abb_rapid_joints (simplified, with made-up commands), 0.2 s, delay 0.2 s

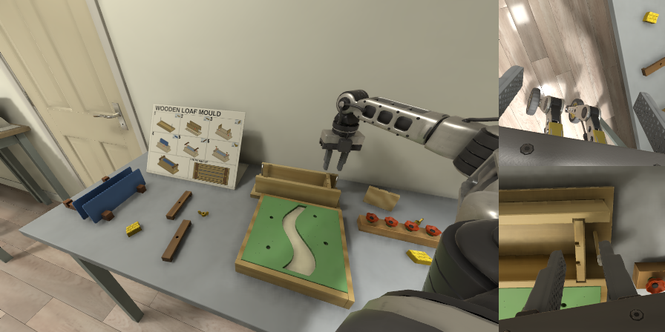R joints 77 86 -73 80 -92 94 34, 374 -568 986, 0 0 -100, -65 -76 0, 34. L joints 145 72 -119 114 -67 85 -129, 398 288 1149, 27 -21 -94, 13 -96 26, 110. Torso joints 425. Base. Head -34 33. Camera 114 -50 1318, 69 -47 -55, -56 -83 0
T_ROB_R: MoveAbsJ [76.9,85.8,-72.8,79.9,-91.5,94.0,34.1], v10, fine, tool0;
T_ROB_R: g_MoveTo 34.1;
T_ROB_L: MoveAbsJ [145.0,71.8,-119.4,114.0,-67.0,84.7,-129.3], v10, fine, tool0;
T_ROB_L: g_MoveTo 110.0;
Set_torso [425.0];
Set_base [0.0,0.0,0.0];
Set_head [-34.4,33.1];

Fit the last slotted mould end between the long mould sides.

T_ROB_R: MoveAbsJ [78.1,86.4,-70.8,79.5,-91.9,97.1,16.6], v60, fine, tool0;
Set_head [-34.5,33.1];
